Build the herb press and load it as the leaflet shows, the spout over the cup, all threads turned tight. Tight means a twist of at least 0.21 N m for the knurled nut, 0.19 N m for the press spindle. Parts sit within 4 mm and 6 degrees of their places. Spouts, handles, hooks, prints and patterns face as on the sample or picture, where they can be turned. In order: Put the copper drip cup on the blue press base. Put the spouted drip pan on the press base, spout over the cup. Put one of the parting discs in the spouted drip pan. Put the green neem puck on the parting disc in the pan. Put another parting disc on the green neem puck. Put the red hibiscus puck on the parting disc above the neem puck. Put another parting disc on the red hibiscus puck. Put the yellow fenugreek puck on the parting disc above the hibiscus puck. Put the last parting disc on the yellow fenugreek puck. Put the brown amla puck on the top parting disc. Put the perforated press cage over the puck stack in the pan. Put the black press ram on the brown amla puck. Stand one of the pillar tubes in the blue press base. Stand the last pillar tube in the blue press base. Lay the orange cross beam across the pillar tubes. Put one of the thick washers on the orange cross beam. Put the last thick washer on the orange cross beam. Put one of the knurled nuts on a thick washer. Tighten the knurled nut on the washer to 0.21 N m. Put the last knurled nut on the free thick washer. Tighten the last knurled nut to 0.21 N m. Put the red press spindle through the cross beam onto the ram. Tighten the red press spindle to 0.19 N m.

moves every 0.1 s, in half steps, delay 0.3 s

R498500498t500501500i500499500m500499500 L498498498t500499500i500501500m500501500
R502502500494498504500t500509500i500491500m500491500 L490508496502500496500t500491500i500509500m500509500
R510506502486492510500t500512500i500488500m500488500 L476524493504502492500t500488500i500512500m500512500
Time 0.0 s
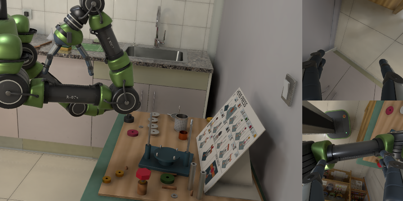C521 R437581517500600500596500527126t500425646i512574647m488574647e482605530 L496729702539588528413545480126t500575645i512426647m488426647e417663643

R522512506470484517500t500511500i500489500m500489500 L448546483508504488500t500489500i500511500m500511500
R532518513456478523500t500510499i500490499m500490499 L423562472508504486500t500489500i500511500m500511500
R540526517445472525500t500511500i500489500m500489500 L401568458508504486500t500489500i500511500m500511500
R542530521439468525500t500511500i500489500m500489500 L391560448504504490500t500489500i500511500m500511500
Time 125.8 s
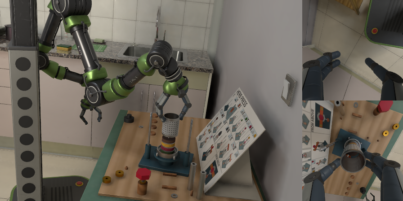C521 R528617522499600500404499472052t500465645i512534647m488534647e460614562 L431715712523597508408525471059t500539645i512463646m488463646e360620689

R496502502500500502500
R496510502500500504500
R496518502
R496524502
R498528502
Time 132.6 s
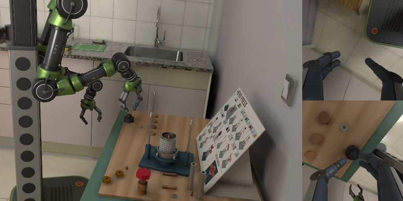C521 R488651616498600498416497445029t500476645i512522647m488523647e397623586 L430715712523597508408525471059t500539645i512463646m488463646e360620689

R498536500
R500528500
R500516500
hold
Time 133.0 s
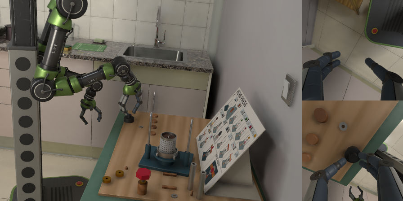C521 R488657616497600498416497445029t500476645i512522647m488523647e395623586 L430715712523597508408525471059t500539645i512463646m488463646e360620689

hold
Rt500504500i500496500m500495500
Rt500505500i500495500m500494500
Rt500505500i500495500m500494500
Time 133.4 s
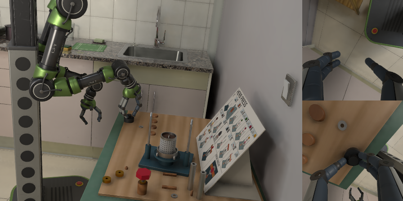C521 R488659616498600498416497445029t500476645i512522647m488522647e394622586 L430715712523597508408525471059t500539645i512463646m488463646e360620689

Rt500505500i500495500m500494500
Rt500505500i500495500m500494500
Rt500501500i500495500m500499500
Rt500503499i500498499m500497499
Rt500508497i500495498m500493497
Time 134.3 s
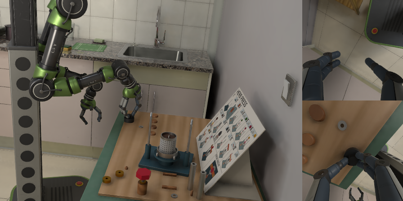C521 R488659616498600498416497445015t500483646i512515647m488515647e394622586 L430715712523597508408525471059t500539645i512463646m488463646e360620689

Rt500509497
hold
Rt500510497i500492498
Rt500510496i500492497
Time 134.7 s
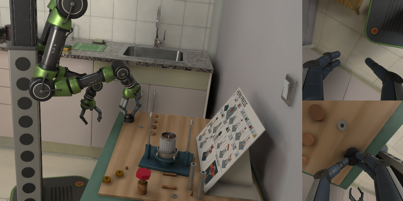C521 R488659616498600498416497445014t500484645i512515646m488515647e394622586 L430715712523597508408525471059t500539645i512463646m488463646e360620689

R500498500
R500484498t500511496m500490496
R502468494i500491497
R515450476500506500500
R529438455500510500500
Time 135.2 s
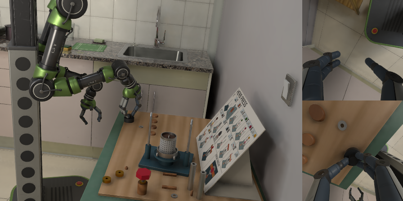C521 R488658616498600498416497445014t500484645i512515646m488515647e394622586 L430715712523597508408525471059t500539645i512463646m488463646e360620689

R546438429500516502500t500512495m500489496
R554440411500520502500i500490496
R558448397500520500500
R556452393500518500500
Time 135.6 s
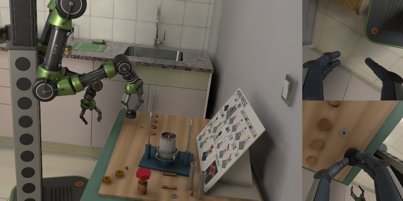C521 R493649610497600499414497449014t500484645i512515646m488515647e400624590 L430715712523597508408525471059t500539645i512463646m488463646e360620689

R554458391498514500500
R552460389498510500500
R552462387498508500500
R550462385498506500500
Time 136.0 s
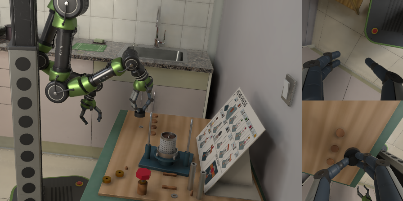C521 R503640592497600500409497459014t500484645i512515646m488515647e414627595 L431715712523597508408525471059t500539645i512463646m488463646e360620689

R548464385
R546466385
R542466383
R540466383
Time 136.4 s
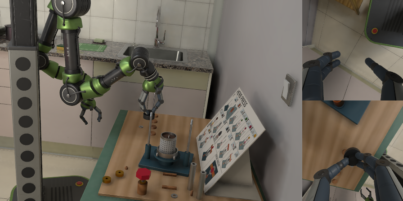C521 R512634572497600499407497463014t500484645i512515646m488515647e432627590 L431715712523597508408525471059t500539645i512463646m488463646e360620689

R539466381
R537468381
R532470383
R528474387
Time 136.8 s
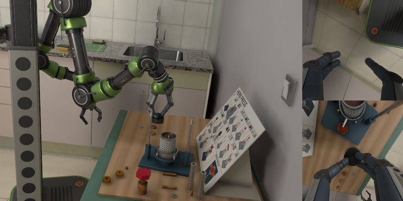C521 R520628551497600499407497463014t500484645i512515646m488515647e446623580 L431715712523597508408525471059t500539645i512463646m488463646e360620689

R522482398500502498500
R516490414
R509502440
R505510464
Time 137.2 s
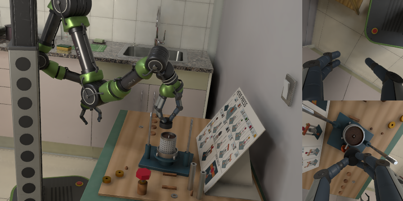C521 R526624531497600499407497463014t500484645i512515646m488515647e456618568 L431715712523597508408525471059t500539645i512463646m488463646e360620689

R502510484
hold
R498500500
hold
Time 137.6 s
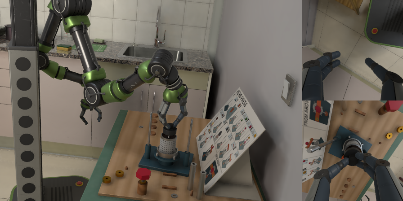C521 R528625522497600500407497464014t500484645i512515646m488515647e458615564 L431715712523597508408525471059t500539645i512463646m488463646e360620689

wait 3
R496496504
hold
R496496504
hold
hold
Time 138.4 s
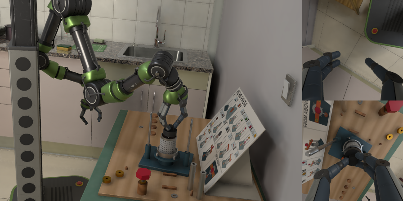C521 R528626522497600499407497464014t500484645i512515646m488515647e458615564 L431715712523597508408525471059t500539645i512463646m488463646e360620689

R498504502498500502500
R498510502498500504500
R498518504
R498520502t500509497i500492497m500491497
R496514502t500503499i500497499m500497499
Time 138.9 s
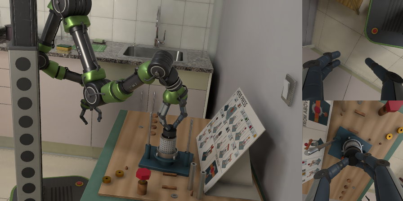C521 R528626522497600499407497464014t500484645i512515646m488515647e458616564 L431715712523597508408525471059t500539645i512463646m488463646e360620689

Rt500499500i500501500m500501500
Rt500498500i500502500m500502500
Rt500497500i500503500m500503500
Ri500503500m500503500
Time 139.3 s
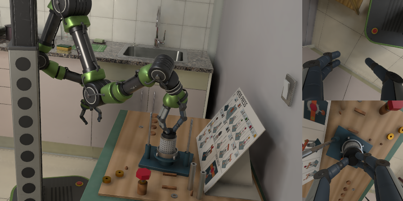C521 R528630523495600499407495464015t500483645i512515646m488515647e457616565 L431715712523597508408525471059t500539645i512463646m488463646e360620689

hold
Rm500503500
Rt500499500i500501500
hold
Ri500501500
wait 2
R498484502
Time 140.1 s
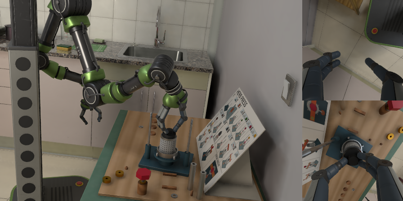C521 R528629523495600499407495464024t500479645i512520647m488521647e457616565 L431715712523597508408525471059t500539645i512463646m488463646e360620689

R498470498500502500500
R496462482
R495468458500504500500
R500488426500508500500
R512506402500510500500
R532526393500512500500
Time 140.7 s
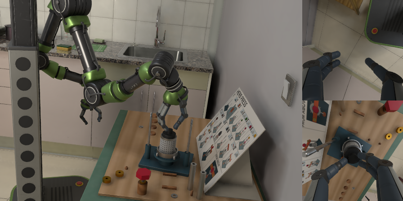C521 R528625521495600499407495465024t500479645i512520647m488521647e459614562 L431715712523597508408525471059t500539645i512463646m488463646e360620689

R550534397498514498500
R566536403498514498500
R576530408498514498500
R578520410498514498500
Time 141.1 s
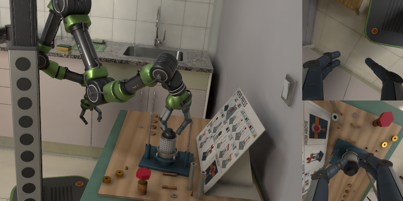C521 R531627504495600500405495471025t500479645i512520647m488521647e464608553 L431715712523597508408525471059t500539645i512463646m488463646e360620689

R572514409498514498500
R558510417498510498500
R544510427498508498500
R529514449
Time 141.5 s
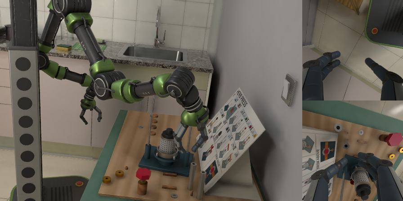C521 R545632488495600500402495479025t500479645i512520647m488521647e473595543 L431715712523597508408525471059t500539645i512463646m488463646e360620689

R517516468498504498500
R506512486
hold
hold
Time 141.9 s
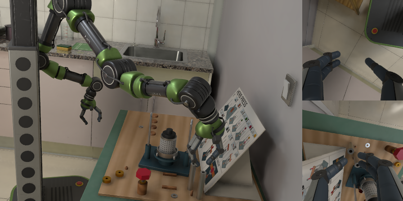C521 R553635476495600500401495484025t500479645i512520647m488521647e479582535 L431715712523597508408525471059t500539645i512463646m488463646e360620689

hold
R498506502498500498500
R498516502
R498528502
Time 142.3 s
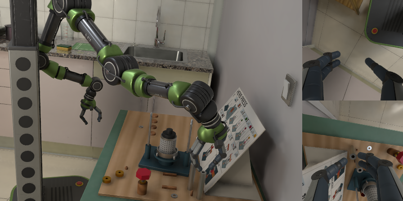C521 R553636475496600500401496484025t500479645i512520647m488521647e479582535 L431715712523597508408525471059t500539645i512463646m488463646e360620689

R498534502
R498532502500498498500
R498524502
R496512500
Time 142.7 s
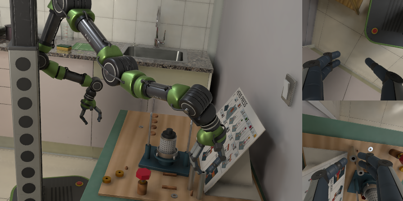C521 R553641475496600499401496484025t500479645i512520647m488521647e478582535 L431715712523597508408525471059t500539645i512463646m488463646e360620689

R496504502
hold
Rt500504500i500496500m500495499
R498498502i500495500m500494499
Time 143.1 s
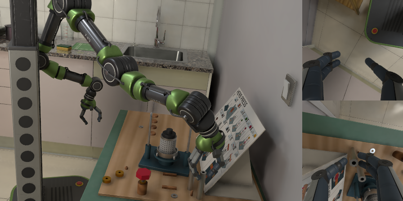C521 R553644474497600499401497483025t500479645i512520647m488521647e478582535 L431715712523597508408525471059t500539645i512463646m488463646e360620689

Rt500504500i500495500m500494500
Rt500504500i500495500m500495500
Rt500504500i500495500m500496500
Rt500504500i500495500m500495500
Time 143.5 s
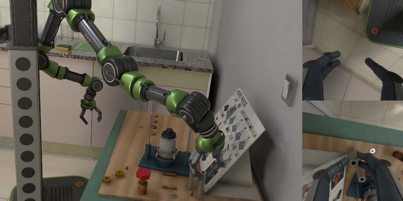C521 R553644475497600499401497483017t500483645i512516647m488516646e478582535 L431715712523597508408525471059t500539645i512463646m488463646e360620689

Rt500499500i500498500m500499500
Rt500503499i500497499m500497499
Rt500508496i500494497m500495497
Rt500512495i500492496m500492496
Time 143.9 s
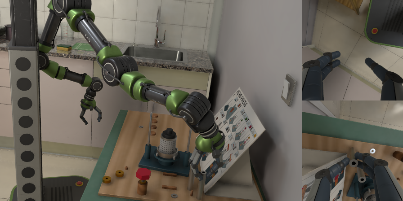C521 R553644475497600499401497483011t500485646i512513647m488513647e478582535 L431715712523597508408525471059t500539645i512463646m488463646e360620689

Ri500493497m500493497
Ri500493497
Rt500509497
hold
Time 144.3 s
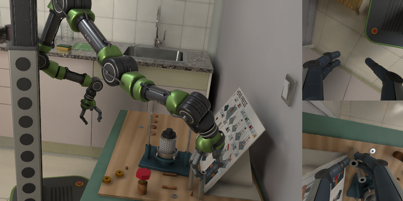C521 R553645475497600499401497483009t500486644i512512646m488512646e478582535 L431715712523597508408525471059t500539645i512463646m488463646e360620689

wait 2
R498478502
R494458502
R478440506
R458436511
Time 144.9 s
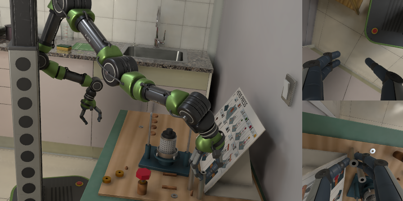C521 R553644475497600499401497483009t500486645i512512646m488512646e478583535 L431715712523597508408525471059t500539645i512463646m488463646e360620689

R429444527
R409456542
R399468562500502498500
R402472576
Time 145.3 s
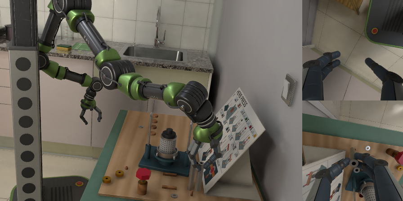C521 R548634476498600499401498483009t500487645i512512646m488512646e474589538 L431715712523597508408525471059t500539645i512463646m488463646e360620689

R408470588
R416466592502500500500
R422460596
R428456595
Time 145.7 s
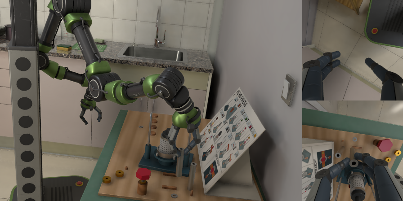C521 R531629488499600498401499484009t500487645i512512646m488512646e462605547 L431715712523597508408525471059t500539645i512463646m488463646e360620689

R432452591504500500500
R438450583
R446456571
R455466557
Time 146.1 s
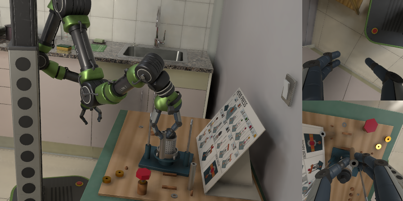C521 R518622504500600499401499484009t500487645i512512646m488512646e454614557 L431715712523597508408525471059t500539645i512463646m488463646e360620689

R465484539
R475498525
R488504514
hold
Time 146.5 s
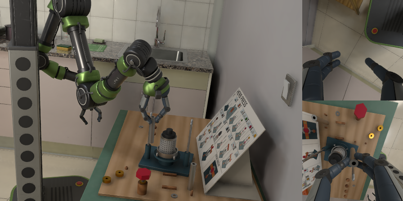C521 R509616514500600499401500484009t500487645i512512646m488512646e450617561 L431715712523597508408525471059t500539645i512463646m488463646e360620689

hold
R498498502
hold
hold
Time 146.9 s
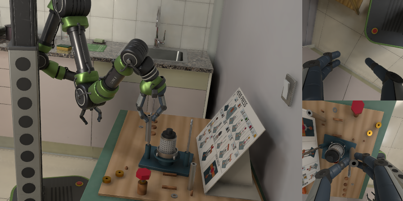C521 R508617516499600500401499484009t500487645i512512646m488512646e449618562 L431715712523597508408525471059t500539645i512463646m488463646e360620689

R498488502e498492500 L498492502e500492500
R498474502e498478500 L498478502e500478500
R498454502e500460500 L500458502e500460500
R496440502e502448498 L500444500e498450500
R496432502e504444494 L498434500e496444500
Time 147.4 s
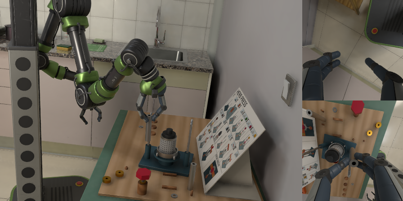C521 R508615516499600500401499484009t500487645i512512646m488512646e449617562 L431714712523597508408525471059t500539645i512463646m488463646e360619689

R498436502e502446496 L498440500e496446500
R498442502e500448498 L498444502e498448498
R498448502e498450502 L500452502e502450500
R498448502e498450502 L500450502e502450500
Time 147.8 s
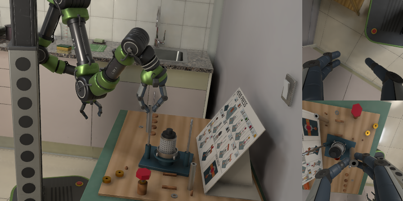C521 R508605516499600500401499484009t500487645i512512646m488512646e450607562 L431703711523597508408525471059t500539645i512463646m488463646e359609689

R498446502e498450500 L498450502e502448500
R498450502e498450502 L498454502e502448500
R498462502e494456506 L498466502e504454502
R498478502 L498482502
